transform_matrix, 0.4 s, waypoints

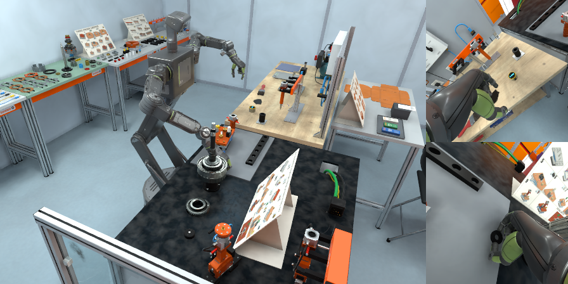R 510 -395 856, -1 0 -100, 99 -13 -1, 17, tips 17 24 106, 18 68 108, 6 43 69, -10 40 61, -21 39 55. L 316 397 1067, 0 0 -100, -99 17 0, 34, tips 15 -13 124, 15 -80 125, 6 -43 74, -10 -40 66, -21 -39 60. Base. Camera 940 -1587 1834, -31 78 -54, 92 39 3
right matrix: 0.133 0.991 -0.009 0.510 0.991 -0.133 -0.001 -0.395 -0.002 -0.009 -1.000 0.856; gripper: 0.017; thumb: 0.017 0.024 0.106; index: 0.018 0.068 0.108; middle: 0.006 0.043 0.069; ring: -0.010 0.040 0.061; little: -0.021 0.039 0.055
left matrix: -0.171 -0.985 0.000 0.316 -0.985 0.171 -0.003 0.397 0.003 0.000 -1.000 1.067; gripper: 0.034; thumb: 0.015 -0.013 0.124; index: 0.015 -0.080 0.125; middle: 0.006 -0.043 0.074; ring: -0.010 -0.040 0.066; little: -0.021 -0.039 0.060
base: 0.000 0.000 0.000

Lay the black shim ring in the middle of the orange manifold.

right matrix: 0.133 0.991 -0.010 0.511 0.991 -0.133 -0.001 -0.394 -0.002 -0.009 -1.000 0.859; gripper: 0.013; thumb: 0.017 0.026 0.105; index: 0.018 0.064 0.107; middle: 0.007 0.043 0.065; ring: -0.010 0.040 0.059; little: -0.021 0.040 0.053
left thumb: 0.016 -0.013 0.124; index: 0.016 -0.080 0.125; middle: 0.006 -0.044 0.075; little: -0.021 -0.039 0.059
